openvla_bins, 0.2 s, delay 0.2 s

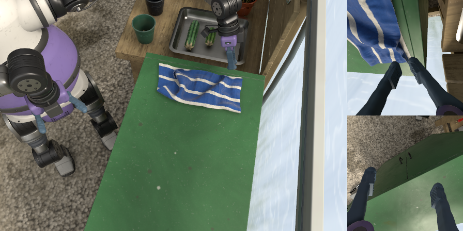R -294 4 770, -1 44 90, 85 -46 24, 100. L 201 -181 1005, 22 72 66, 21 -70 68, 16. Camera 1886, 1 -44 -90

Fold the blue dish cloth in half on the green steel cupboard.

128 128 128 128 128 128 255 127 128 128 129 128 128 40
